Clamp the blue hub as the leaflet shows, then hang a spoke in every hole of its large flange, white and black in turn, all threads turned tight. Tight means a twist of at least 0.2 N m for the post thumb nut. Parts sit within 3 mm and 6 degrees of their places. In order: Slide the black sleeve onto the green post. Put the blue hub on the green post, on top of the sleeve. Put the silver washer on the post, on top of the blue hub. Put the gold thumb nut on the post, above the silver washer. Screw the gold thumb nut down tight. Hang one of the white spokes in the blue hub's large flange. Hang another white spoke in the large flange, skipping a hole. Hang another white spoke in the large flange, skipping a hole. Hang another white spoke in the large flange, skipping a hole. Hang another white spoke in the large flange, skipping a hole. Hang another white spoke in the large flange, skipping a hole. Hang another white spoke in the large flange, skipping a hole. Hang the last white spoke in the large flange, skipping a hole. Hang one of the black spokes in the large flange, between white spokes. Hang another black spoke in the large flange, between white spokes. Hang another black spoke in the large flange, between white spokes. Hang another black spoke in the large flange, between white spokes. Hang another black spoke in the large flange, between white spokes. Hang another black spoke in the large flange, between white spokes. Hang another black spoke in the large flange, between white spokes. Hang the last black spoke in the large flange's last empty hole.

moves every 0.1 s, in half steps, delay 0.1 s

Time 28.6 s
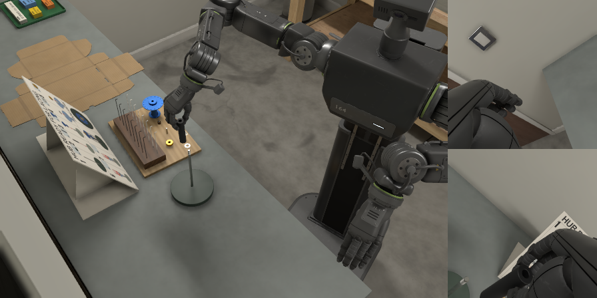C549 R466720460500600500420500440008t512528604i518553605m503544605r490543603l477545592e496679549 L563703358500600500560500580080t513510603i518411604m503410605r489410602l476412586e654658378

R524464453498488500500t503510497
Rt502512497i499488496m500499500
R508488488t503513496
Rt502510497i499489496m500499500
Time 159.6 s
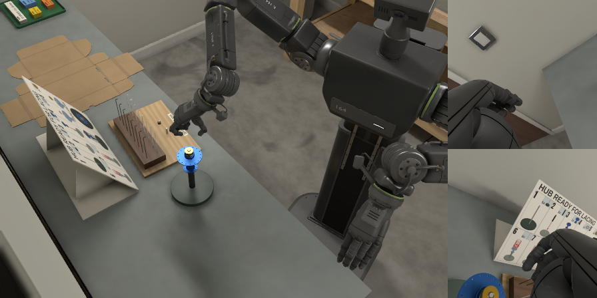C549 R472723453500600500401500483026t512507594i514555592m505537562r492534556l482533550e500650529 L564703358500600500560500580080t513510603i518411604m503410605r489410602l476412586e654658378

R504472502500456500500t501510497i500498500
R502472500498456500500t501510499
R502472502500458502500t501510500
R502472502500458502500t500502500i500497499r500500499
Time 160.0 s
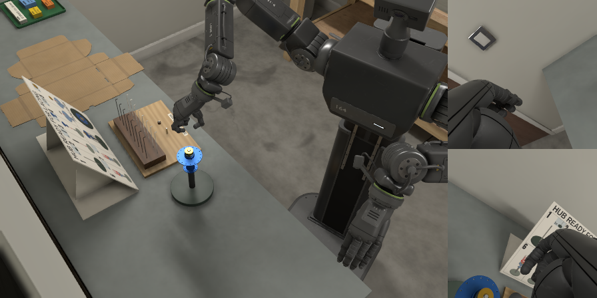C549 R472719453500600500408500461014t513519591i515553592m505537562r492534556l482533550e500653535 L564703358500600500560500580080t513510603i518411604m503410605r489410602l476412586e654658378

R504472502500458500500t501506497i502490495m500500498r500500498l500501498
R504474500500460500500t501501500i500501500m499500500r500501500l501500500
R504482500500472500500t501503500m500500501r500500501l500500501
Rt500501501i499505502m500500501r500500501l500500501
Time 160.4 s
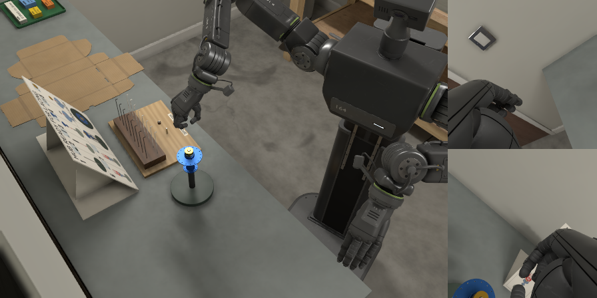C549 R472714453500600500422500438005t515525590i516549590m505537562r492534555l482533549e501659543 L564703358500600500560500580080t513510603i518411604m503410605r489410602l476412586e654658378

hold
hold
hold
R502498502
R502498506
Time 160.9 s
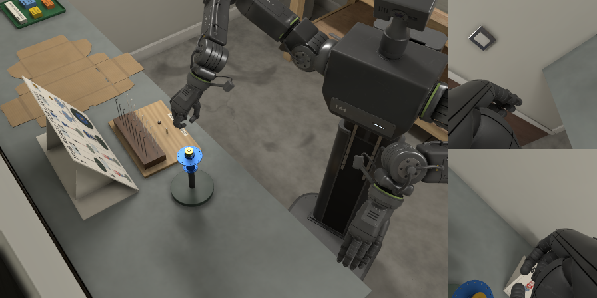C549 R472714453500600500424500435005t515527590i515552591m505537562r492534556l482533550e501659543 L564703358500600500560500580080t513510603i518411604m503410605r489410602l476412586e654658378

R498498512
R495498522498498498500
R491500532498498496500e505524528
R491502540498494494500
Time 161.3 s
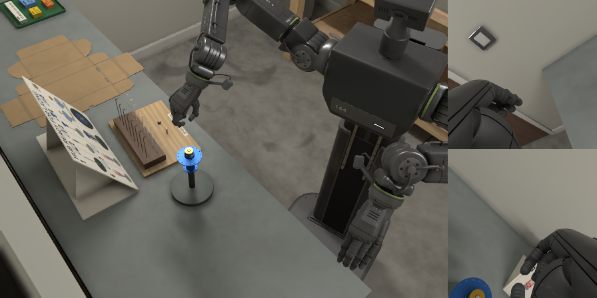C549 R471714455500600500424500435005t515527590i515552591m505537562r492534556l482533550e501661545 L564703358500600500560500580080t513510603i518411604m503410605r489410602l476412586e654658378

R491506542500490492500
R497512538498484490500e501558536
R505518530498478488500e495572532
R515522517496470486500e489584526
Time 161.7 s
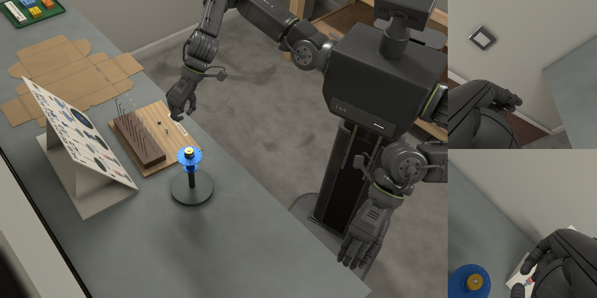C549 R470716462506600498430503429005t515527590i515552591m505537562r492534556l482533550e502671553 L564703358500600500560500580080t513510603i518411604m503410605r489410602l476412586e654658378

R528524499494460486500e482592511
R539524481492450488500e474592493
R551518462492442492500e467588479
R560510448492436496500
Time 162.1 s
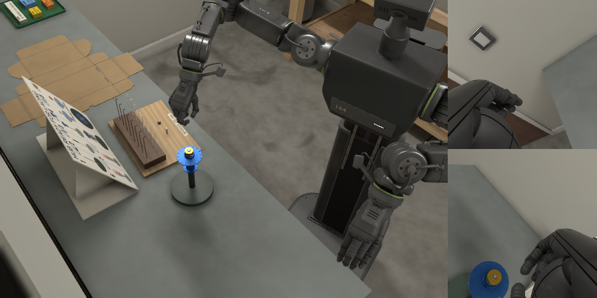C549 R475720460514599497452505413005t515527590i515552591m505537562r492534556l482533550e499685554 L564702358500600500560500580080t513510603i518411604m503410605r489410602l476412586e654658378

R564500436492430502500
R568492434494428506500e460544437 Le496500500
R568484436494430510500e460530431
R566478440496432514500e466508431 Le500500500
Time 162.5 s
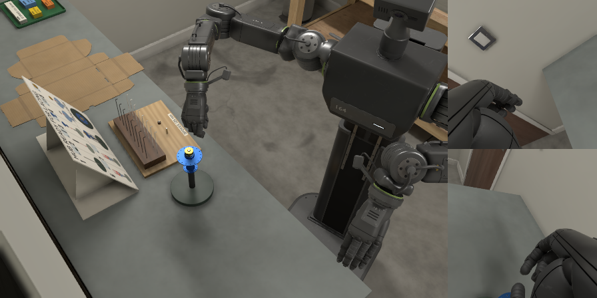C549 R484720451514599499485501401005t515527590i515552591m505537562r492534556l482533550e494693547 L564703358500600500560500580080t513510603i518411604m503410605r489410602l476412586e654658378

R562476448495438516500e468498435
R551476458497446516500e476488443 Le500500500
R543478467498456514500e484488453
R533480477498466512500e489486464
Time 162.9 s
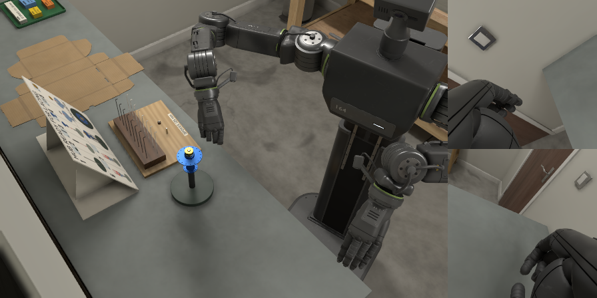C549 R494716441504600501523500403005t515527590i515552591m505537562r492534556l482533550e488693534 L564703358500600500560500580080t513510603i518411604m503410605r489410602l476412586e654658378

R522486487498478508500e493488476
hold
R506496498500496502500
hold
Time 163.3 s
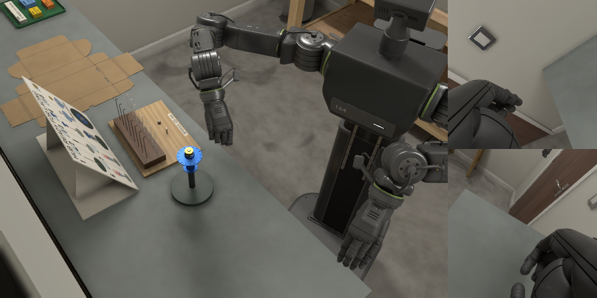C549 R497714439500600500533500406005t515527590i515552591m505537562r492534556l482533550e487692532 L564703358500600500560500580080t513510603i518411604m503410605r489410602l476412586e654658378

hold
hold
B500496500
B500488500
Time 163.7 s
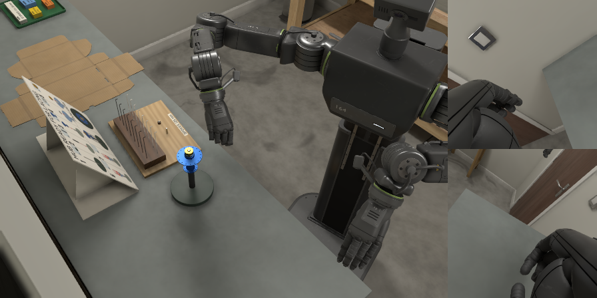C549 R497714439500600500533500406005t515527590i515552591m505537562r492534556l482533550e487691531 L564703358500600500560500580080t513510603i518411604m503410605r489410602l476412586e654658378

B499477500
B499467500
B499457500
B498450500
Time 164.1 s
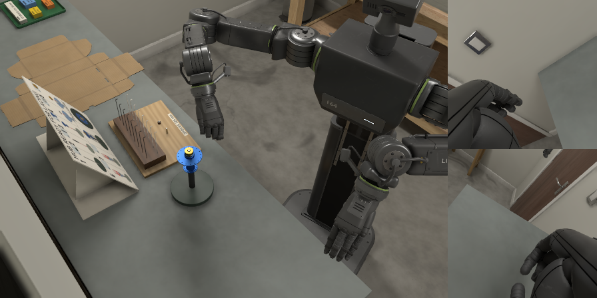C549 R486714447500600500533500406005t515527590i515552591m505537562r492534556l482533550e476692540 L553703366500600500560500580080t513510603i518411604m503410605r489410602l476412586e643657387

B498444500
B498441500
B498439500
B498440500
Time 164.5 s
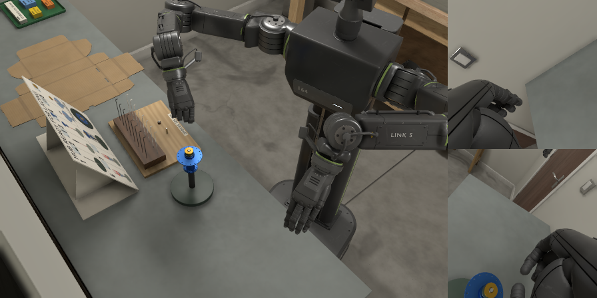C549 R466714463500600500533500406005t515527590i515552591m505537562r492534556l482533550e457691556 L533703382500600500560500580080t513510603i518411604m503410605r489410602l476412586e624658403

B498443500
B499448500
B499455500
B499463500
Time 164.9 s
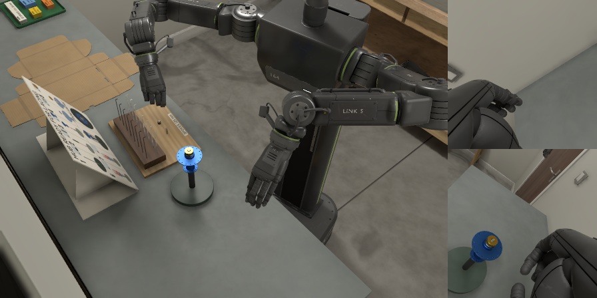C549 R448714478500600500533500406005t515527590i515552591m505537562r492534556l482533550e439691570 L515702397500600500560500580080t513510603i518411604m503410605r489410602l476412586e606658417

B499473500
B499484500
hold
hold
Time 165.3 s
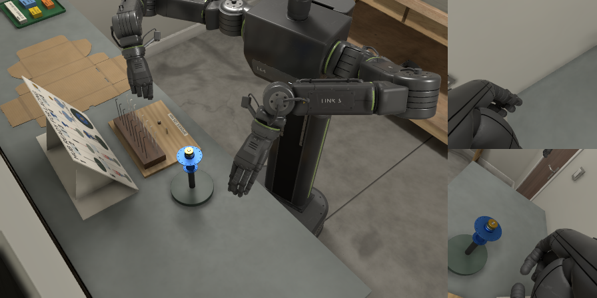C549 R442714483500600500533500406005t515527590i515552591m505537562r492534556l482533550e432691574 L509702402500600500560500580080t513510603i518411604m503410605r489410602l476412586e600658422

hold
hold
hold
hold
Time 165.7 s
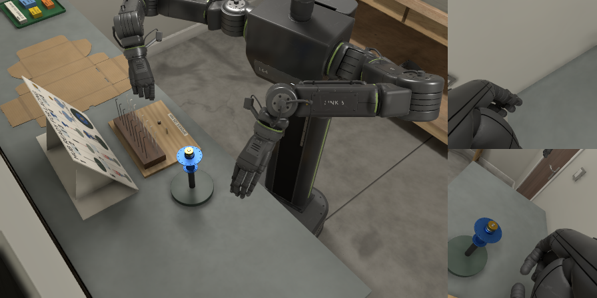C549 R443714482500600500533500406005t515527590i515552591m505537562r492534556l482533550e433692575 L509703401500600500560500580080t513510603i518411604m503410605r489410602l476412586e600658422

hold
hold
hold
hold
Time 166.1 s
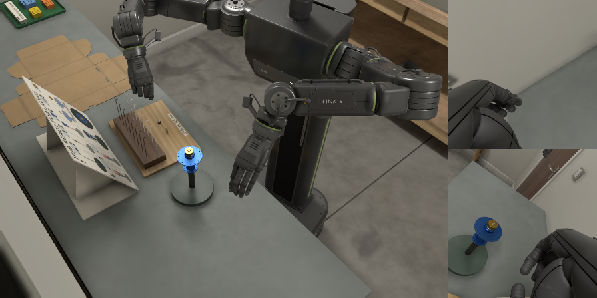C549 R442714482500600500533500406005t515527590i515552591m505537562r492534556l482533550e433692575 L509703401500600500560500580080t513510603i518411604m503410605r489410602l476412586e600658422

hold
hold
R502516502
R502532502
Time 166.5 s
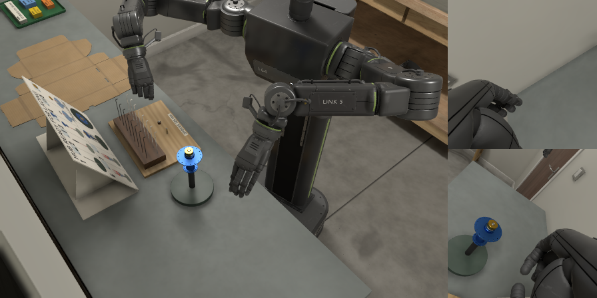C549 R442714482500600500533500406005t515527590i515552591m505537562r492534556l482533550e433691575 L509703401500600500560500580080t513510603i518411604m503410605r489410602l476412586e600658422

R504548502
R504554502
R502558504
R502560504
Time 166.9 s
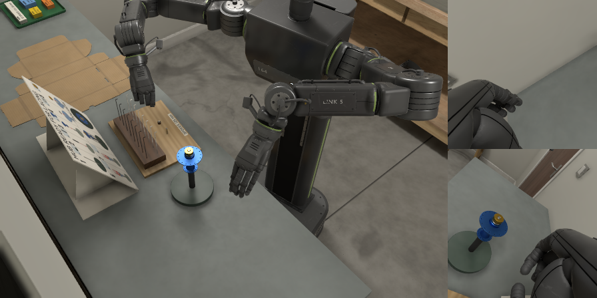C549 R442724483500600500533500406005t515527590i515552591m505537562r492534556l482533550e433694577 L509703401500600500560500580080t513510603i518411604m503410605r489410602l476412586e600658422

R502560504
R502560502
R502560502
R502560502
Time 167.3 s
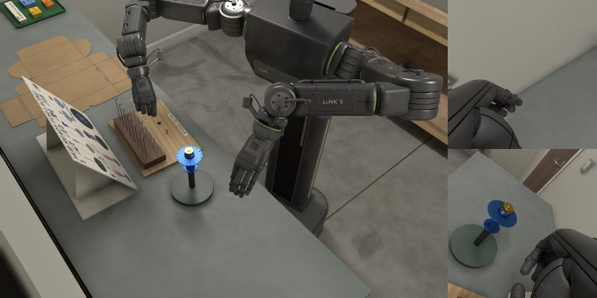C549 R442734483500600500533500406005t515527590i515552591m505537562r492534556l482533550e434696578 L509703401500600500560500580080t513510603i518411604m503410605r489410602l476412586e600658422

R504560502
R502558502
R502556504
R502548504
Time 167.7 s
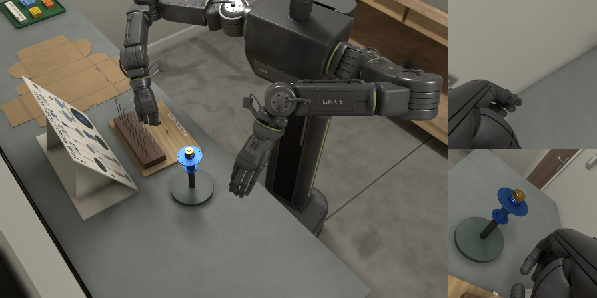C549 R442744483500600500533500406005t515527590i515552591m505537562r492534556l482533550e434698578 L509703401500600500560500580080t513510603i518411604m503410605r489410602l476412586e600658422

R504532502
hold
hold
R502500502
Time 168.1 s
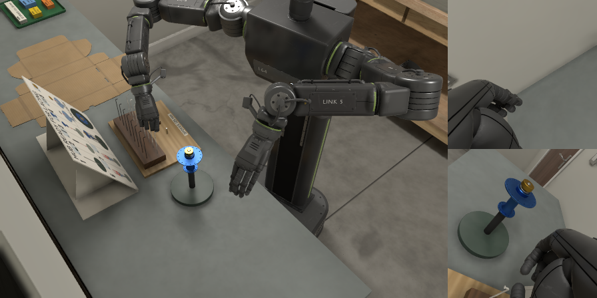C549 R442749483500600500533500406005t515527590i515552591m505537562r492534556l482533550e434699578 L509703401500600500560500580080t513510603i518411604m503410605r489410602l476412586e600658422

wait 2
R502510500
R500520500
R500528498
R500528500
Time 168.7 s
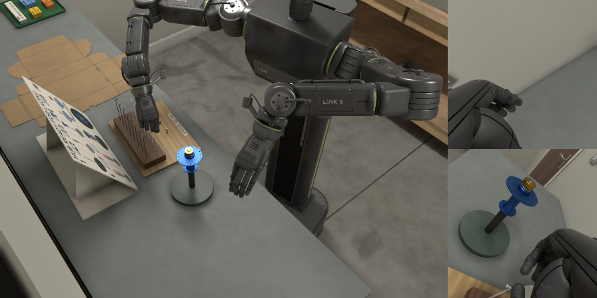C549 R442751483500600500533500406005t515527590i515552591m505537562r492534556l482533550e434700578 L509703401500600500560500580080t513510603i518411604m503410605r489410602l476412586e600658422

R500524500
R500518500
R502512500
hold
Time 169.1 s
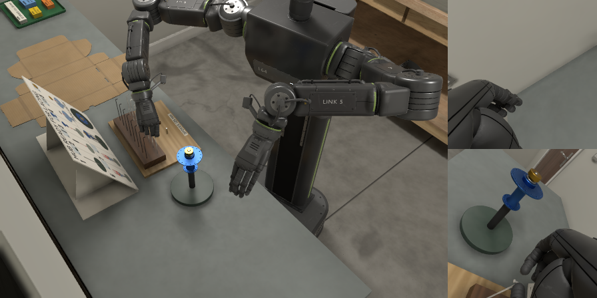C549 R442755483500600500533500406005t515527590i515552591m505537562r492534556l482533550e434701578 L509703401500600500560500580080t513510603i518411604m503410605r489410602l476412586e600658422

hold
hold
Rt500503500i500498500
Rt500506500i500495500
hold
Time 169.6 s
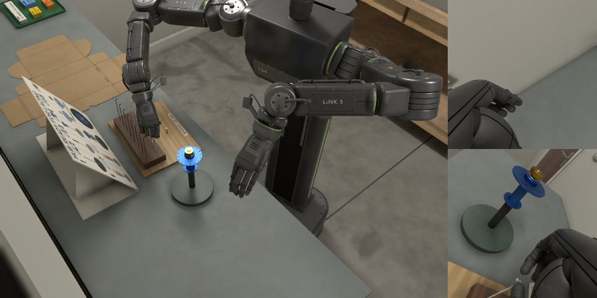C549 R442756483500600500533500406005t515527590i515552591m505537562r492534556l482533550e434701578 L509703401500600500560500580080t513510603i518411604m503410605r489410602l476412586e600658422

Ri501495500
Rt500502500i501495500
Rt500503500i501495500
Rt500503500
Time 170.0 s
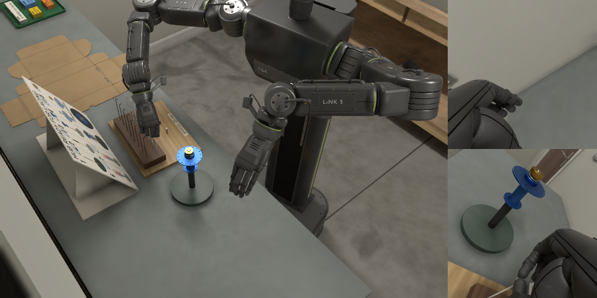C549 R442756483500600500533500406000t515532591i516546592m505537562r492534556l482533550e434701578 L509703401500600500560500580080t513510603i518411604m503410605r489410602l476412586e600658422

Rt500501500i499500500
R502496502t500502498i500497498r500500499
R502490500t501503497i501496497m500500498r500500498l501500498
R500480500t501504497i501495497m500500497r500500497
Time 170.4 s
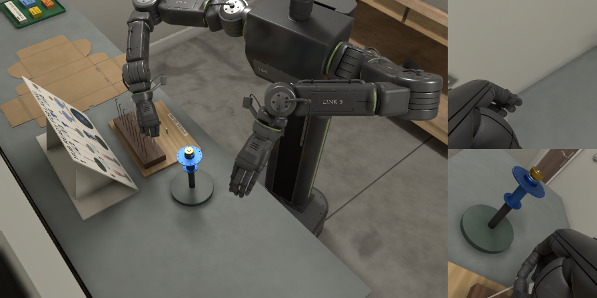C549 R442755483500600500533500406000t514534591i516544592m505537562r492534555l482533550e434701578 L509703401500600500560500580080t513510603i518411604m503410605r489410602l476412586e600658422

R500474500t501505497i501494497
R502470500t501506497m500500497r500500498l500500498
R502478500t501507497i501493496r500500498l500500498
Rt501507496m500500497r500500498
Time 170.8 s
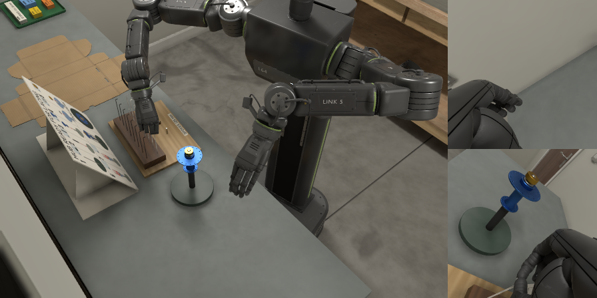C549 R442751483500600500533500406000t514533590i516543592m505537559r492534552l482533547e434700578 L509703401500600500560500580080t513510603i518411604m503410605r489410602l476412586e600658422

Rt502508496i502492495r500500498l500500498
R502498502
Rt502509495m500500498r500500498l500501498
hold
R502494502t501505498i501496498m500500499
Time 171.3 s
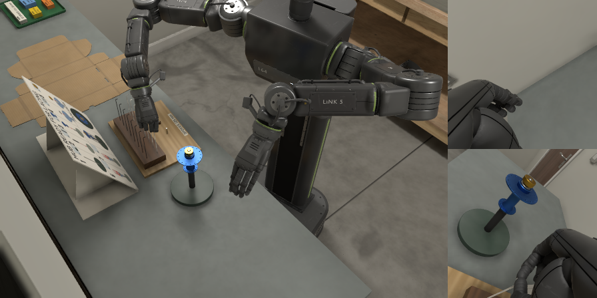C549 R442750483500600500533500406000t514533590i516543592m505537555r492534549l482534544e434700578 L509703401500600500560500580080t513510603i518411604m503410605r489410602l476412586e600658422

R504488502t500499500i500499500m500500501r500500501l500499501
R504486502i500501500
Rt500498500i500502500
Rt500497500i500503500
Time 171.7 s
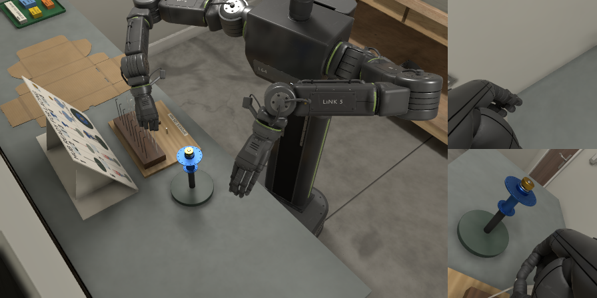C549 R442749483500600500533500406000t514532591i516544592m506537556r492534550l482533545e434699578 L509703401500600500560500580080t513510603i518411604m503410605r489410602l476412586e600658422

Rt500493500i499508500m500500502r500500502l500500501
Rt500495500m500500504r500500503
Rm500500505r500500503l500500501
Rr500501503l500500501
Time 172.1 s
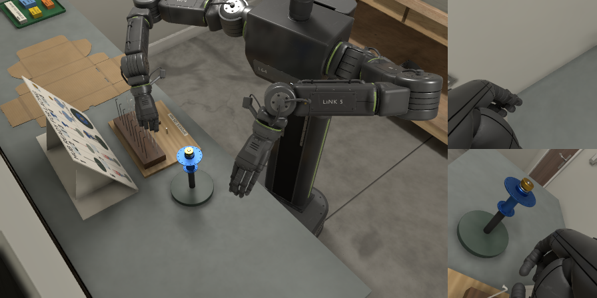C549 R442749483500600500533500406005t514527591i515552592m506537560r492533553l482533546e434699578 L509703401500600500560500580080t513510603i518411604m503410605r489410602l476412586e600658422

Rm500500502r500500502l500500501
R502500500m500500501l500500501
R502514502m500500501r500500501l501500501
R502530502l501500503
R502536504l501499502
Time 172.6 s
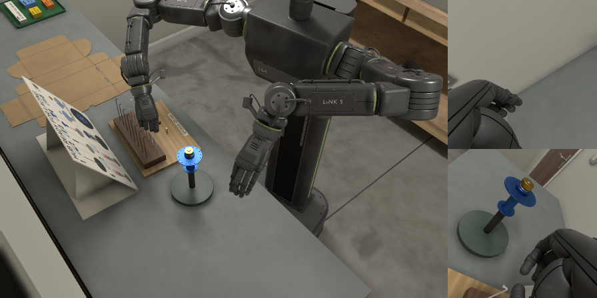C549 R442749483500600500533500406006t514526591i515552592m506537562r492534555l482533547e434699578 L509703401500600500560500580080t513510603i518411604m503410605r489410602l476412586e600658422

R502532502l500500502
R502520502
hold
hold
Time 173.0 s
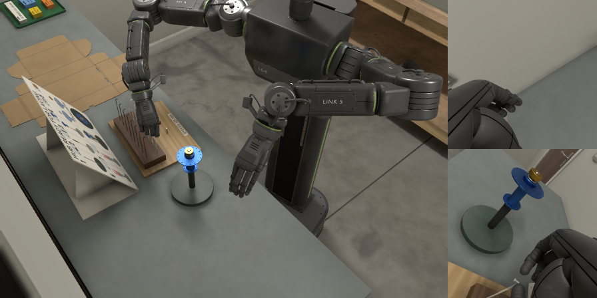C549 R442755483500600500533500406006t514526591i515552592m506537562r492534555l482533550e434701578 L509703401500600500560500580080t513510603i518411604m503410605r489410602l476412586e600658422

hold
Rt500503500i500497500
Rt501505500i501495500
Ri501495500
Rt500503500i500494500
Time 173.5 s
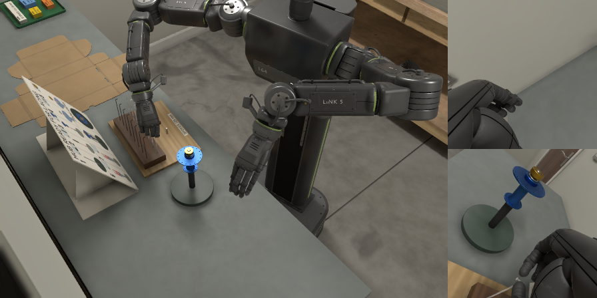C549 R442755483500600500533500406000t515530591i516548592m506537562r492534555l482533550e434701578 L509703401500600500560500580080t513510603i518411604m503410605r489410602l476412586e600658422

Rt500503500i500495499
Rt500503500i501496499
Rt500504500
Rt500504500
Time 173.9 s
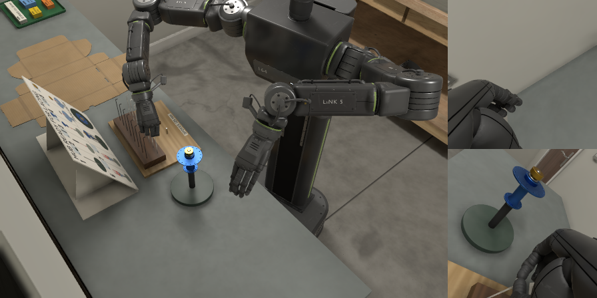C549 R442755483500600500533500406000t515533591i516544592m506537562r492534555l482533550e434701578 L509703401500600500560500580080t513510603i518411604m503410605r489410602l476412586e600658422

R502496500t500501499i500498499
R502490500t501504497i501494497m500500498r500500499l500500498
R502482500t501507495i501491495m500500497r500500497
R502474500t501508495i501492495l501500498
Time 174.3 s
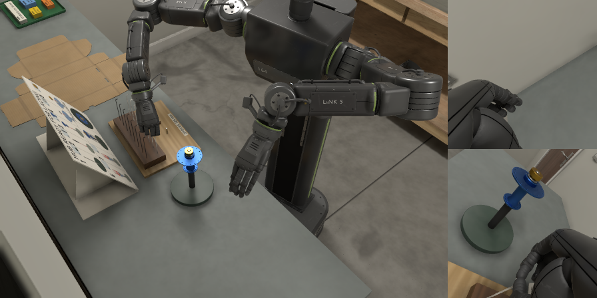C549 R442754483500600500533500406000t515533591i517543592m506537560r492534554l482533549e434701578 L509703401500600500560500580080t513510603i518411604m503410605r489410602l476412586e600658422

R502470500t501510494i501491494m500500497l501500498
R502478500r500500498
Rm500500497r499500498l500500498
R502494502i502491494r499500498l500500498
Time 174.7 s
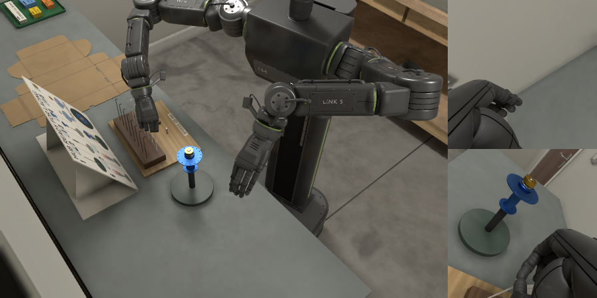C549 R442750483500600500533500406000t514533591i516543592m506537557r492534551l483533547e434700578 L509703401500600500560500580080t513510603i518411604m503410605r489410602l476412586e600658422

hold
Rt502509495m500500498r500501498l500501498
hold
R502496500t501505497i501495497m500500499r500500499
R502488502t499500500i500499500m500500501r500499501l500499501
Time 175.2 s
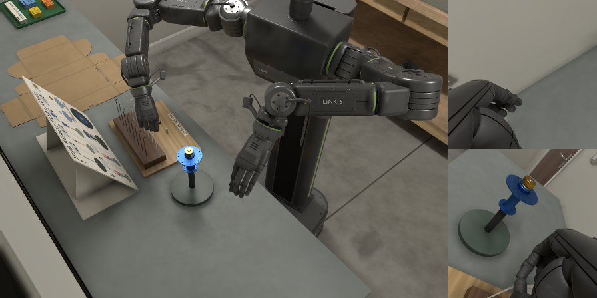C549 R442750483500600500533500406000t514533591i516543592m506537555r492534549l482534544e434700578 L509703401500600500560500580080t513510603i518411604m503410605r489410602l476412586e600658422

R502486502t500499500i500501500
Rt500498500i500502500e498490498
Rt500497500i499503500
Rt500494500i499508500m500500503r500500502l501500501
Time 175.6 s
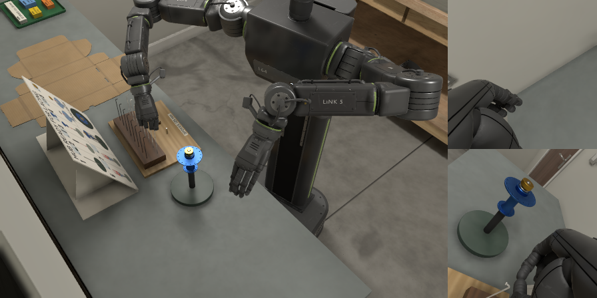C549 R442749483500600500533500406000t514531591i516545592m506537556r492533550l482533545e434699578 L509703401500600500560500580080t513510603i518411604m503410605r489410602l476412586e600658422

Ri499508500m500500502l500500502
Rl500500503
Rm500500504r500500502
Rl500501502
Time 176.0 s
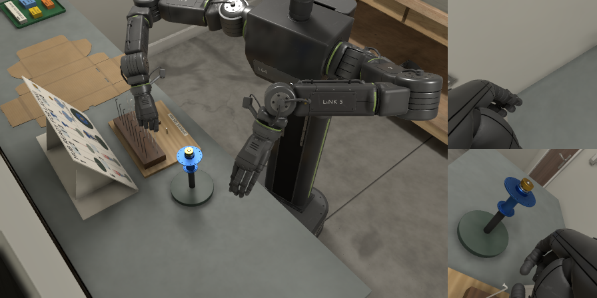C549 R442749483500600500533500406006t514527591i515552592m506537559r492533552l482533548e434698578 L509703401500600500560500580080t513510603i518411604m503410605r489410602l476412586e600658422

R504500500r500500502l501500501
R504510500m499500502r500500502l501500501
R504520500
R504528500i500500499l500500501
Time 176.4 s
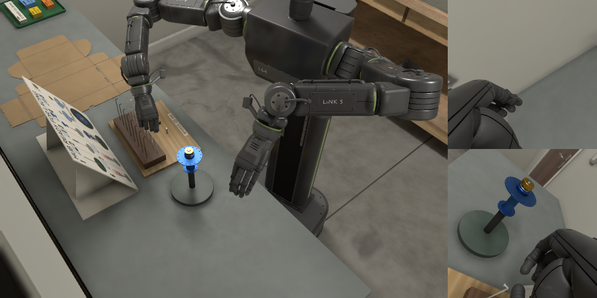C549 R442749483500600500533500406006t514526591i515553592m505536562r492533554l482533549e434698578 L509703401500600500560500580080t513510603i518411604m503410605r489410602l476412586e600658422

R504528502
R502524500
R502518502
R502512500
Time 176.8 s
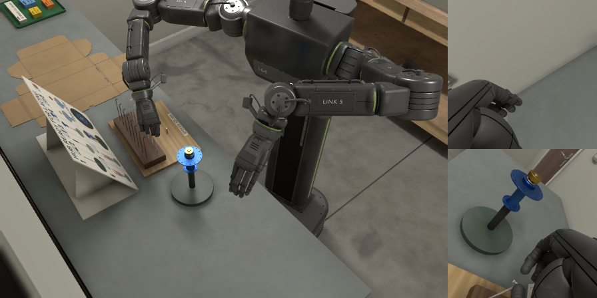C549 R442754483500600500533500406006t514526591i515553591m505536562r492533555l482533550e434700578 L509703401500600500560500580080t513510603i518411604m503410605r489410602l476412586e600658422

hold
hold
hold
Rt500505499i500495500
hold
